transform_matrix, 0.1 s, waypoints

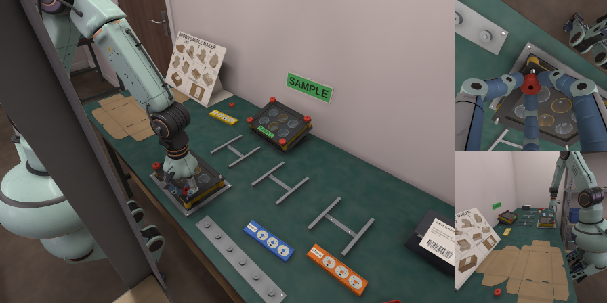R 194 -355 96, 0 -1 -100, -4 100 -1, 20, tips 0 -19 146, 16 8 146, -15 9 146. Base. Camera -36 -849 694, 48 59 -65, 76 -65 -4
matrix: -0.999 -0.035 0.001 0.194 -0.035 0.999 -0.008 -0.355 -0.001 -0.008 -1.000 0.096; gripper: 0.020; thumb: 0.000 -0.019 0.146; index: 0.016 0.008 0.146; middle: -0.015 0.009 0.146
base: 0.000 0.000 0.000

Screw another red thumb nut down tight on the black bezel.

matrix: -0.999 -0.035 0.001 0.193 -0.035 0.999 -0.008 -0.355 0.000 -0.008 -1.000 0.093; gripper: 0.006; thumb: 0.000 -0.008 0.141; index: 0.001 -0.001 0.138; middle: -0.001 -0.001 0.138
base: 0.001 -0.001 0.000
